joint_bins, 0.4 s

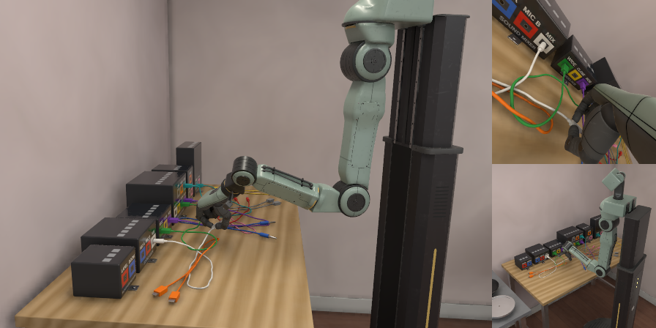R joints 1 -3 115 -37 -87 23, 501 -133 40, -17 -30 -94, 80 -60 5, 0, tips 22 42 128, 25 68 131, 8 53 77, -13 51 68. Torso joints 656. Base. Camera 646 1164 525, -18 -96 -20, -98 18 1

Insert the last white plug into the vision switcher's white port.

142 122 151 149 135 89 0 128 130 128 128 126 127 128 129 127 128 129 128 128 128 128 128
